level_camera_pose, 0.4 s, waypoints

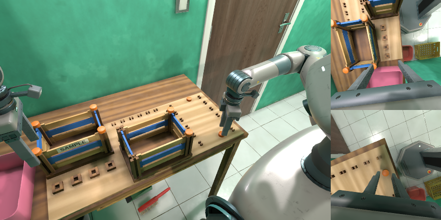R 273 655 584, 0 100 0, -5 0 -100, 43. L -388 475 337, 0 100 0, 46 0 -89, 90. Camera 713, 1 68 73, 100 -1 0
R568664396500600500495500400043 L403619334500600500546500411090

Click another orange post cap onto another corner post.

R568672396500600500495500400043
